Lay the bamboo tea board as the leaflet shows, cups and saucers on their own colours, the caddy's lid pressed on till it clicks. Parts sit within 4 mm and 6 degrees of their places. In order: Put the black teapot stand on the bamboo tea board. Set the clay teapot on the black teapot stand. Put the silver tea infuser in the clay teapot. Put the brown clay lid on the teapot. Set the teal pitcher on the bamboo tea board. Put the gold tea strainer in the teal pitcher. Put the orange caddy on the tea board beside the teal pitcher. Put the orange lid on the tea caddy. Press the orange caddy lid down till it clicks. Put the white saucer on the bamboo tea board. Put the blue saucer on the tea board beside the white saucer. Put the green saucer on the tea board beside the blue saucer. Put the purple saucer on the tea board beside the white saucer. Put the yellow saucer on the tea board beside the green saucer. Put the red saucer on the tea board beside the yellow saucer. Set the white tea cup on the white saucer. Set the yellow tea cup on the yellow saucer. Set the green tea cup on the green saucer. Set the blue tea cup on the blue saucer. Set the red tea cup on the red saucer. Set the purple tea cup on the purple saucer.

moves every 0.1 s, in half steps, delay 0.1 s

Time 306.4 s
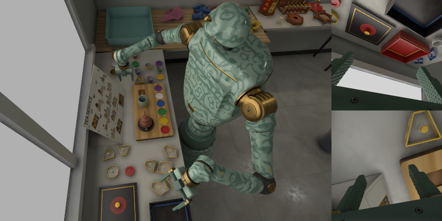C559 R439762469501600500600499504073e501697505 L510714276443577470547500412110e608701287

R472522539502504500500
R487510516
hold
hold
hold
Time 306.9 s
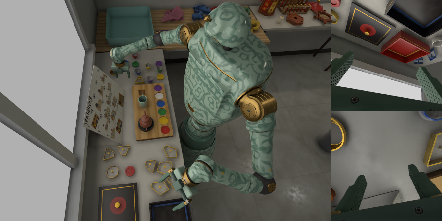C559 R432766478501600500600499501073e499698502 L510714276443577470547500412110e608701287

R500500500 B500499501
B498495503
B494488507
B490480511
B488474515
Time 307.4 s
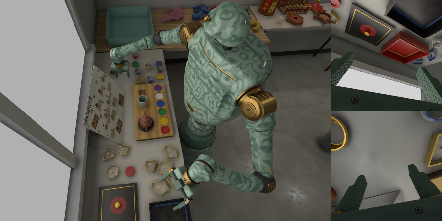C559 R431766479501600501600499502073e497698506 L512715278444577469548500413110e610701293

B486469518
B484464520
B482461522
B481460523
B481460523
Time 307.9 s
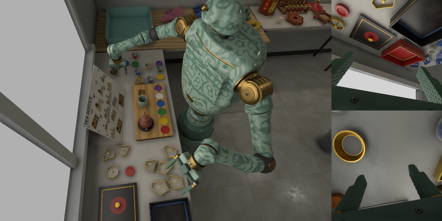C559 R424766489501600501600499509073e488698520 L519714294446577465555500416110e617701316

B482460522
B483463521
B485467519
B488473516
B490479512
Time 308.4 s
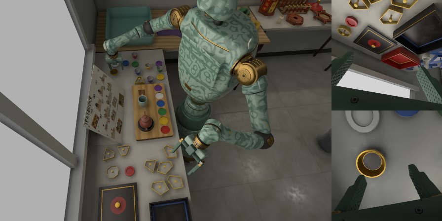C559 R417766498501600501599499516073e479698532 L526714311449577461560500420110e621701336

B493486508
B496492504
hold
hold
R491508494500502500500
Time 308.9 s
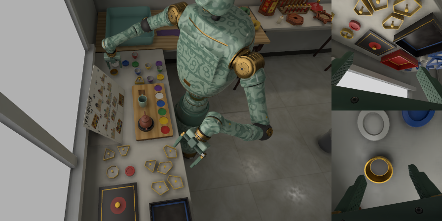C559 R415766501501600501598499519073e476698537 L528714317450577460562500422110e622701345

R482518491
R480522490499502502500
R484518491499502502500
R491510494
hold
